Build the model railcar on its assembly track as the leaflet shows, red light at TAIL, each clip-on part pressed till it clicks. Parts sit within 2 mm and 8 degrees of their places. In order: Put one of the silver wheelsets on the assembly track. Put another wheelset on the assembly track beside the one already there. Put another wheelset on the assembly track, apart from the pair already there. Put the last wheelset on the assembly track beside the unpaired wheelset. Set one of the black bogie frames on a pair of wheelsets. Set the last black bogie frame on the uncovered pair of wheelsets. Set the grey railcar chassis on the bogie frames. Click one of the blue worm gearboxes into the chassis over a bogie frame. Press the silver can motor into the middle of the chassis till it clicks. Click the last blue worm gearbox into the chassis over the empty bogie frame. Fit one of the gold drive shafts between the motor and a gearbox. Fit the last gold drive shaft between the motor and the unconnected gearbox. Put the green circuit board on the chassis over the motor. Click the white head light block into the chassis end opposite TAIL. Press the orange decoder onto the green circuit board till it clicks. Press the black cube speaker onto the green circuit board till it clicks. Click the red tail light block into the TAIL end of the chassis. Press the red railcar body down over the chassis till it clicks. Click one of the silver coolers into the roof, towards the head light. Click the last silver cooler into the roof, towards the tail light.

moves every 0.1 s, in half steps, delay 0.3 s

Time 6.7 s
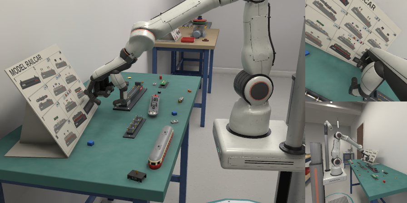C520 R458607539501600500402501522027t523533655i523600656m509562605r486557594l470556585e586501548

hold
R500498504
R501498506
hold
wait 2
B496501500
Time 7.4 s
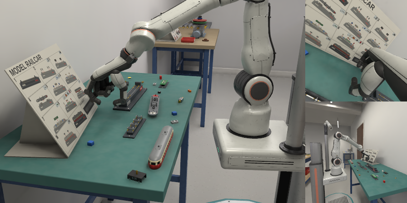C520 R458606540500600500402500522027t523533655i523600656m509562605r486557594l470556585e586501548

B484502500
R504498500 B469504500
B456506500
B450507500
B450507500
B457505500
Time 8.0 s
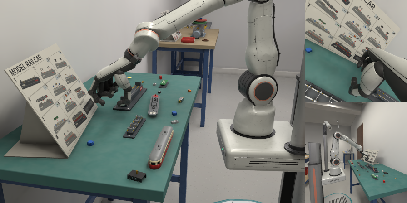C520 R465607539501600500402501522027t523533655i523600656m509562606r486557594l469556585e593501546

B470504500
B486502500
hold
hold
hold
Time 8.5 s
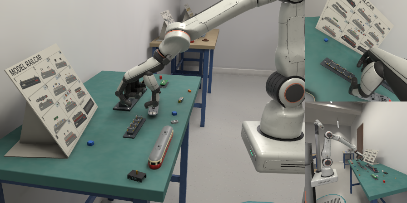C520 R489606534500600500402500522027t523533655i523600656m509562606r486557594l469556585e616501542

hold
hold
hold
hold
hold
